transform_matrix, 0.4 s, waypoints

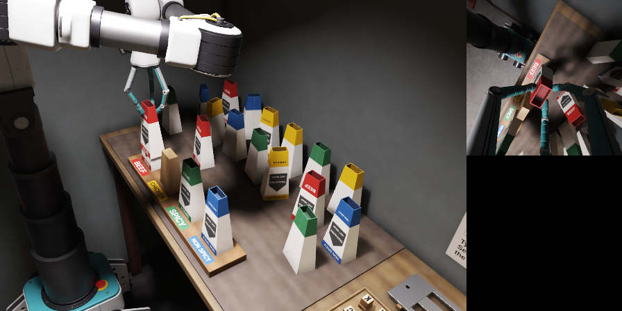R 352 -21 1027, -1 0 -100, 100 -1 -1, 33, tips 0 -25 200, 18 12 199, -18 12 199. Base. Camera -37 -1039 1616, 46 67 -58, 84 -55 3
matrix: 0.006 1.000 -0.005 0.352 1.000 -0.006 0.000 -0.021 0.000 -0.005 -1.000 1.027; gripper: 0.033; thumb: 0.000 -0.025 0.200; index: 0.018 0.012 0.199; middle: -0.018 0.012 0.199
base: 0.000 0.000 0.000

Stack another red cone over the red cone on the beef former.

matrix: 0.006 1.000 -0.002 0.351 1.000 -0.006 0.002 -0.021 0.002 -0.002 -1.000 1.005; gripper: 0.018; thumb: 0.000 -0.019 0.198; index: 0.014 0.008 0.198; middle: -0.015 0.008 0.198
